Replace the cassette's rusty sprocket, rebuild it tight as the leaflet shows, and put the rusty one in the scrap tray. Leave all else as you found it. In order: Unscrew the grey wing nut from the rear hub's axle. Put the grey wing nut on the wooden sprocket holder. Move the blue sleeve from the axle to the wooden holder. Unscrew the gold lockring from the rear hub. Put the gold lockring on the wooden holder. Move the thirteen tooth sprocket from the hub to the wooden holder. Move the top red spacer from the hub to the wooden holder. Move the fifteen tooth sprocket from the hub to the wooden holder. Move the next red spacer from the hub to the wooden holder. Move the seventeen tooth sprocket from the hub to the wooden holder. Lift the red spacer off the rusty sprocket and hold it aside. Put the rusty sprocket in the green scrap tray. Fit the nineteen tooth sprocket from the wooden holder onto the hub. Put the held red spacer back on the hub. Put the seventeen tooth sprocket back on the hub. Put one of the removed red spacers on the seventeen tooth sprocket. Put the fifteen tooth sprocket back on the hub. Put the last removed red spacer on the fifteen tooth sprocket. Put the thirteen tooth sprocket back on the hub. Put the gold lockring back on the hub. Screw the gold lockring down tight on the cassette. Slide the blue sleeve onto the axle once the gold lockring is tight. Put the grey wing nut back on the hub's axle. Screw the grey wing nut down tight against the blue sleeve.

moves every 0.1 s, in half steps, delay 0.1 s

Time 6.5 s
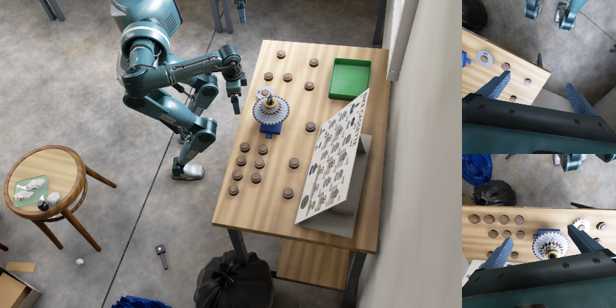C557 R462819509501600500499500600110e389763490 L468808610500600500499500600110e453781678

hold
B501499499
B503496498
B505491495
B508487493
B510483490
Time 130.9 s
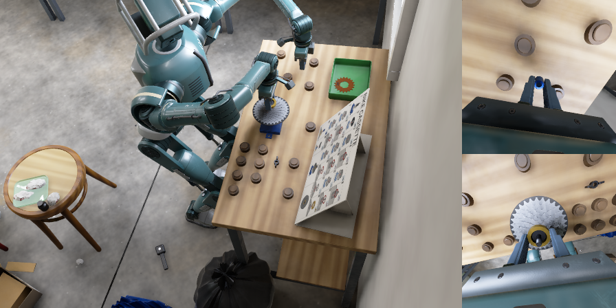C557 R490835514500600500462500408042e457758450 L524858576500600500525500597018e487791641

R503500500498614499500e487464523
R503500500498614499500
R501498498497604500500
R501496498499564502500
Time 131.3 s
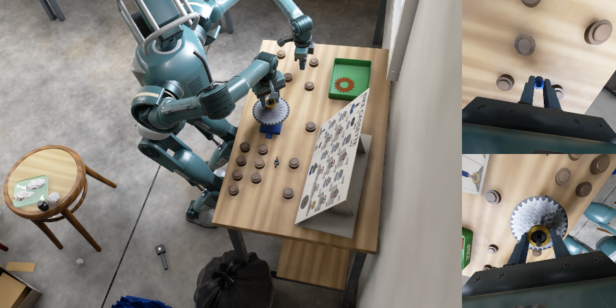C557 R490835515500600501405501468042e454751455 L524858576500600500525500597018e487791641

R501492498499524502500
hold
hold
hold
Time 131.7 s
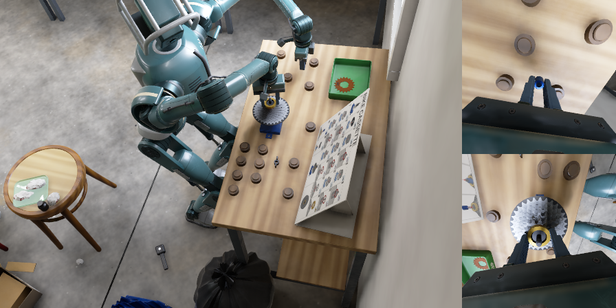C557 R490835515500600501400500497042e453749456 L524858576500600500525500597018e487791641

hold
hold
R500500500500500500500
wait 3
R500500500500500500515
R500500500500500500510
hold
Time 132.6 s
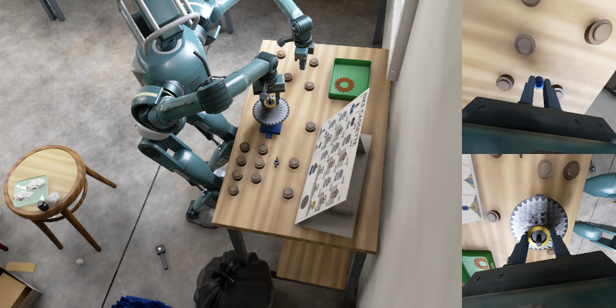C557 R490835515500600501400501498046e453749456 L524858576500600500525500597018e487791641

hold
R500498500500480500500
R501496498500436500500
R501494498500400500500
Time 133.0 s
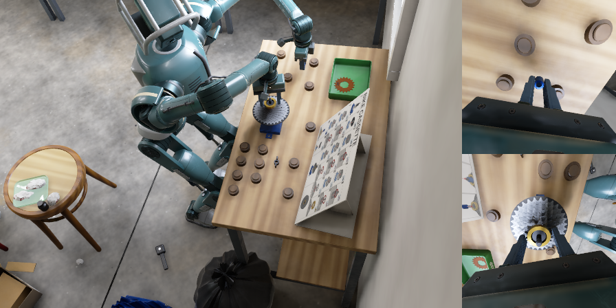C557 R490834515500600501400500492052e454749456 L524858576500600500525500597018e487791641

R501496498500388500500
R500500500500386500500
R500502500500386500500
R500502500500384500500
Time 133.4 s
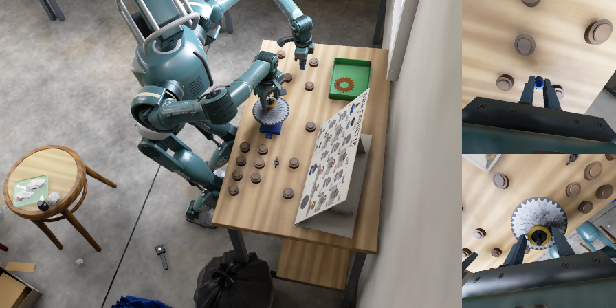C557 R491834514500600500436500423052e456756451 L524858576500600500525500597018e487791641

R500500500500384500500e509524489
R500500500500384500500
R499500502501386498500
R500502500500386500500
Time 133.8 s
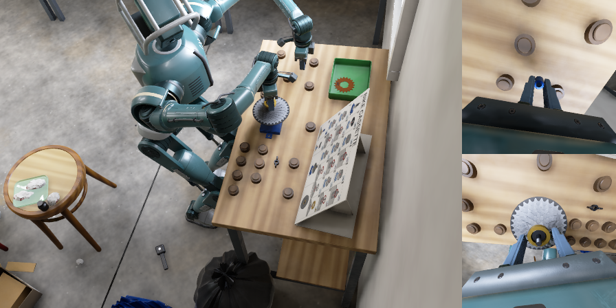C557 R491834514500600500519500402052e459762448 L524858576500600500525500597018e487791641

R500502500500386500500
R500500500502386501500e505520494
R500500500500384500500
R500500500500384500500
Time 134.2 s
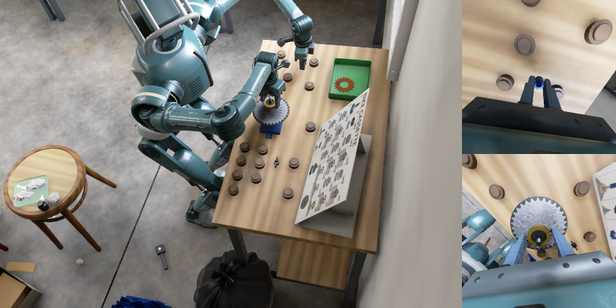C557 R491834514500600500587500450052e460768446 L524858576500600500525500597018e487791641

R500500500500386500500
R500502500500386500500
R500502500502384501500e504518495
R500500500502386501500
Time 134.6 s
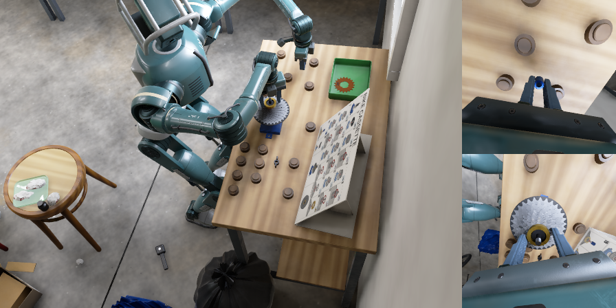C557 R491834514500600500594500535052e462774445 L524858576500600500525500597018e487791641

R500500500500386500500
R500500500500384500500
R499502502500384500500e502514497
R500500500500384500500
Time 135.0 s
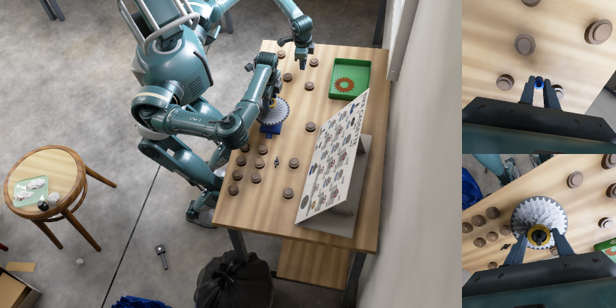C557 R491834514500600500534500594052e462778445 L524858576500600500525500597018e487791641

R500500500500386500500
R502502501500386500500
R500500500500386500500
R499500502502402501481e502506501
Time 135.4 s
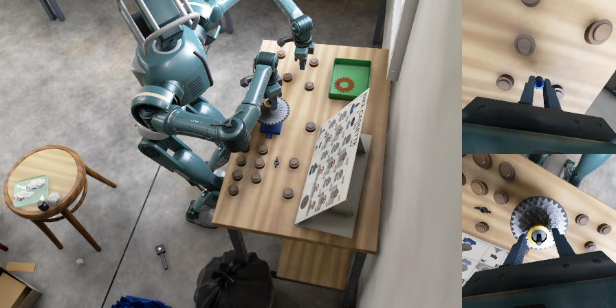C557 R491834514500600500441500581052e463782444 L524858576500600500525500597018e487791641

R500500500500448500500
hold
hold
R500500500500500500500
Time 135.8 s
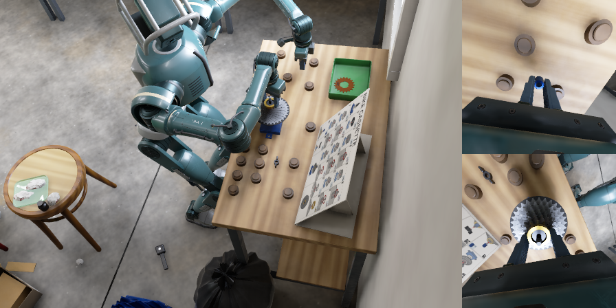C557 R491834514500600500417500556042e463782444 L524858576500600500525500597018e487791641

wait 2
R500500500500548500500
R501500498500596500500
R500500500498612499500
R500500500498612499500
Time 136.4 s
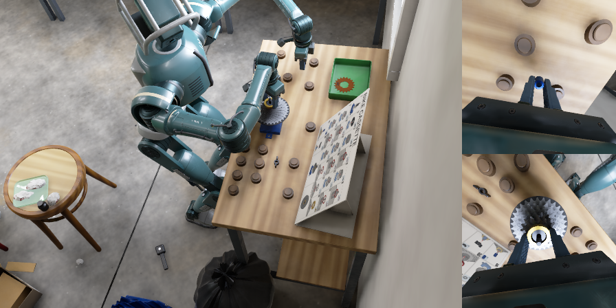C557 R491834514500600501442500581042e463781444 L524858576500600500525500597018e487791641

R500500500498612499500e496480502
R500500500497612500500
R500500500499614502500
R500500500499614502500
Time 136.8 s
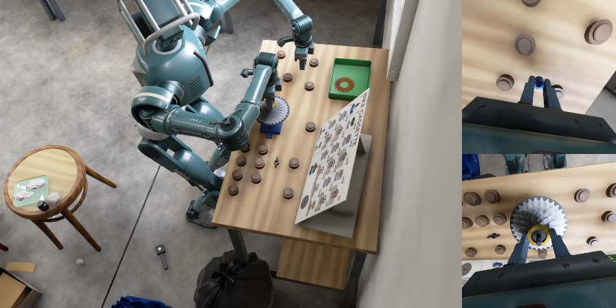C557 R491834514500600501522499597042e462778444 L524858576500600500525500597018e487791641

R500500500497614500500e496476505
R500500500499614502500
R500500500499612502500
R502500501499612502500
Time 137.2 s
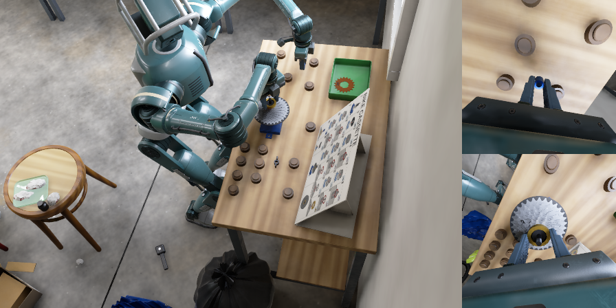C557 R491834514501600501588499547042e461774445 L524858576500600500525500597018e487791641

R502500501499614502500
R502500501499614502500e495474509
R502500501499612502500
R502500501499614502500
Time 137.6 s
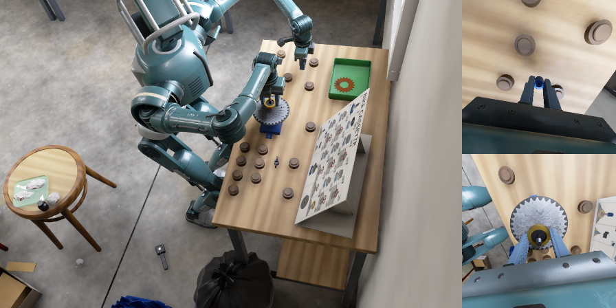C557 R490834514501600500593499464042e460770446 L524858576500600500525500597018e487791641

R502500501500614500500
R502500501500614500500e493474509
R503500500500614500500
R503502500500612500500
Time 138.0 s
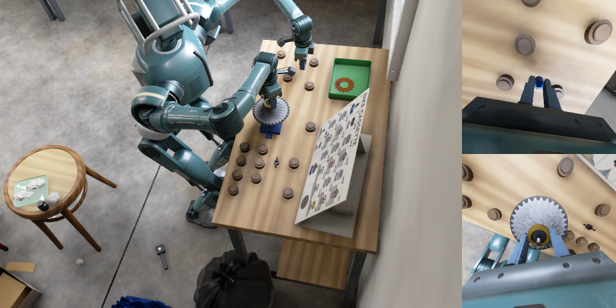C557 R490834514500600500534500406042e459764448 L524858576500600500525500597018e487791641

R503502500500612500500
R503502500500614500500e489468517
R503502500500614500500
R503502500500614500500
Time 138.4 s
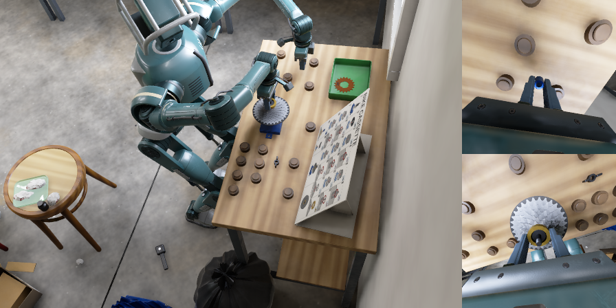C557 R490834514500600500452500412042e457758450 L524858576500600500525500597018e487791641

R503502500500612500500
R501502498499608502500
R502502497499578502500
R502500497499542502515
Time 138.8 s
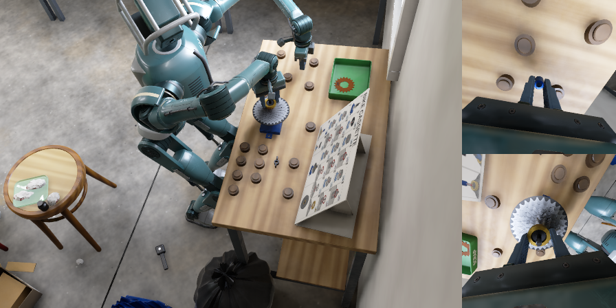C557 R490834515500600501403501477042e455752454 L524858576500600500525500597018e487791641

R501500498499518502510
hold
R500500500500500500500
hold
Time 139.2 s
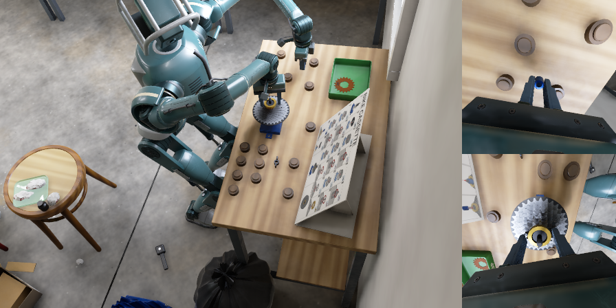C557 R491834514500600500400500497052e454750456 L524858576500600500525500597018e487791641

hold
R500500500500452500500
R500500500500404500500
R500502500500386500500
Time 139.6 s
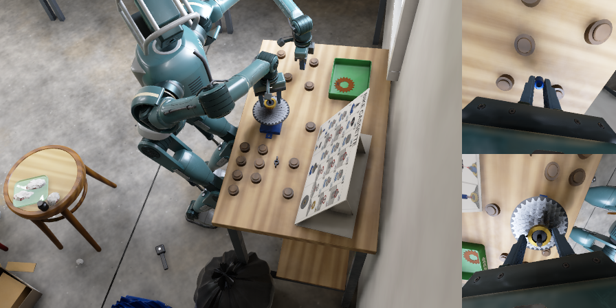C557 R491834514500600500404500473052e455752454 L524858576500600500525500597018e487791641

R500502500500384500500
R500500500500384500500e510526485
R500500500500386500500
R500500500500384500500
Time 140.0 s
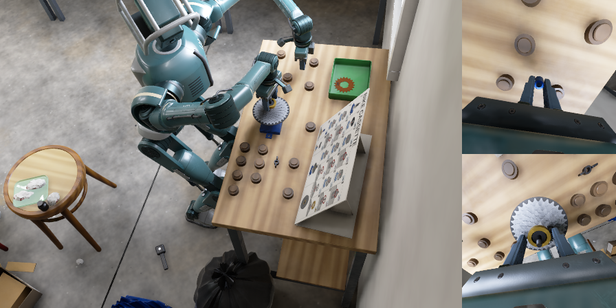C557 R491834514500600500459500409052e457759450 L524858576500600500525500597018e487791641

R500500500501386498500
R500500500503386500500
R500500500500386500500e508522493
R500500500500384500500
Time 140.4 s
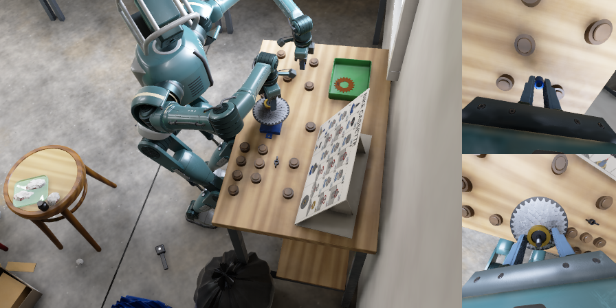C557 R491835514500600501543500410052e459765447 L524858576500600500525500597018e487791641

R499500502500384500500
R500502500500386500500
R500502500500384500500e504518495
R500500500500384500500
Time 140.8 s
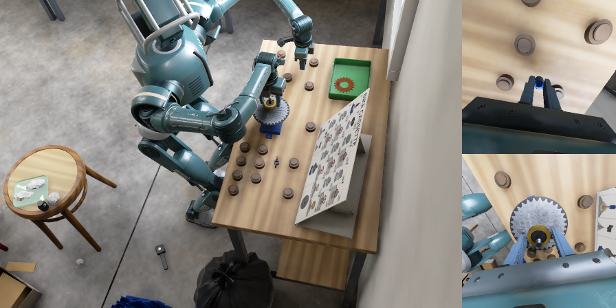C557 R491835514500600500597500475052e461770446 L524858576500600500525500597018e487791641

R500498500500386500500
R500500500502386501500
R500502500500384500500e504516498
R500500500500386500500
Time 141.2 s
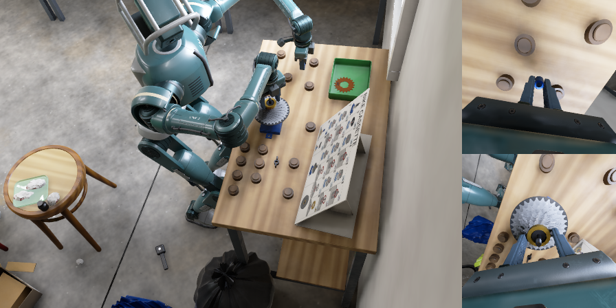C557 R491835514500600500582500558052e462775445 L524858576500600500525500597018e487791641

R499500502500386500500
R500500500500384500500
R500500500500384500500
R500500500500384500500e503512500
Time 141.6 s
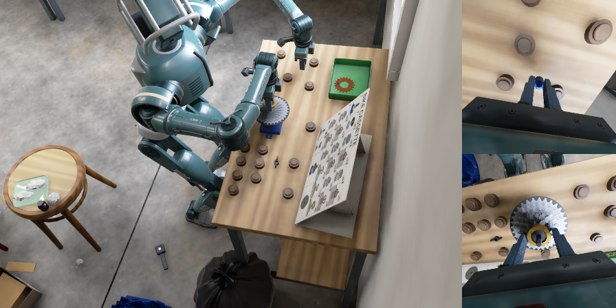C557 R491834514500600500497500600052e463780444 L524858576500600500525500597018e487791641

R500500500500386500500
R500500500500386500500
R500502500500394500481
R500500500500432500500
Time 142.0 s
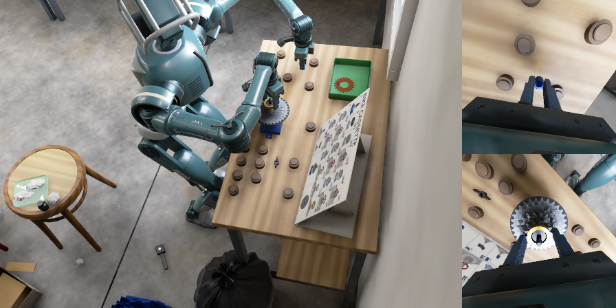C557 R491835514500600500430500571052e463782444 L524858576500600500525500597018e487791641

R500500500
hold
R500500500500500500500
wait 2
R500500500500548500500e499490502
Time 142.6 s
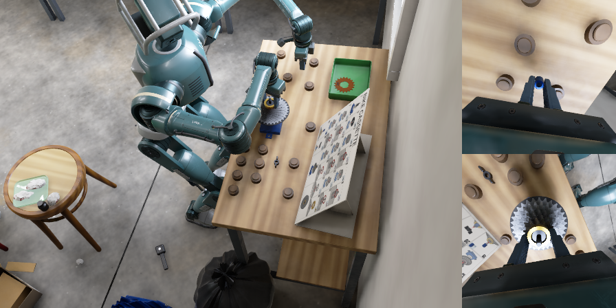C557 R491835514500600500417500556042e463783444 L524858576500600500525500597018e487791641

R500500500500596500500
R500500500500612500500
R500500500500612500500e498482503
R500500500500612500500
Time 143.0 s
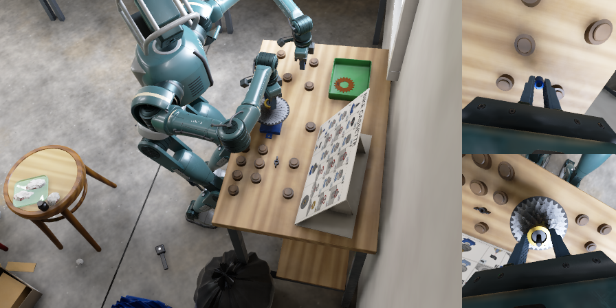C557 R491835514500600500470500595042e463781444 L524858576500600500525500597018e487791641

R500500500500612500500
R500500500500614500500
R500500500499614502500e496480502
R500500500499612502500
